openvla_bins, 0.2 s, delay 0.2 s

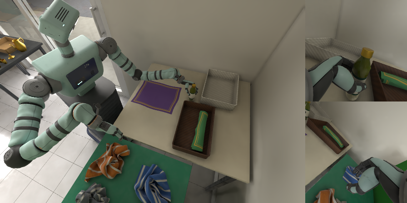R -173 167 688, 19 64 74, 89 20 -40, 31, tips 13 17 104, 17 61 106, 3 61 105. L 280 -56 995, 19 96 -18, -98 19 -6, 32, tips 13 -15 104, 18 -59 105, 3 -62 105. Base. Camera 838, -7 -61 -79

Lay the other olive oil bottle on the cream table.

128 128 128 128 128 128 98 128 128 128 128 128 128 128 128 128 127 121 122 128 128 128 54 128 128 128 128 128 128 128 128 128 128 128 128
